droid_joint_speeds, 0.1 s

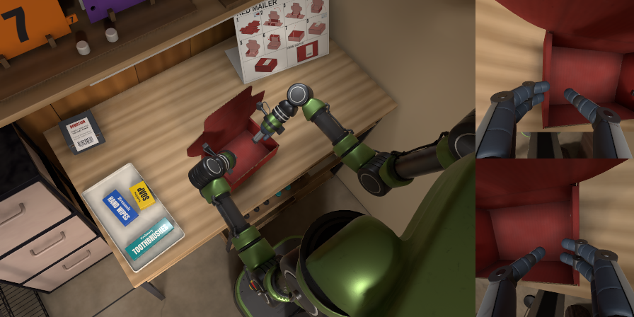R joints -3 7 89 50 -90 85, 527 -89 911, 14 18 -97, 13 -98 -16, 23, tips 0 -23 145, 12 19 146, -12 15 144. L joints -3 0 97 48 -80 93, 509 98 912, 21 -15 -97, 7 -98 17, 25, tips 0 23 145, 12 -16 142, -12 -23 147. Torso joints 746. Base. Camera 122 431 2094, 30 -31 -90, -59 -80 8

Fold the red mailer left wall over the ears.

[0.00, 0.00, 0.00, 0.00, 0.00, 0.00, 0.73, 0.000, 0.000, 0.000, 0.000, 0.011, 0.000, 0.000, 0.021, 0.000, 0.00, 0.00, 0.00, 0.00, 0.00, 0.00, 0.76, 0.000, 0.000, 0.000, 0.000, -0.019, 0.003, 0.000, 0.016, -0.003, 0.000, 0.000, 0.000, 0.00]
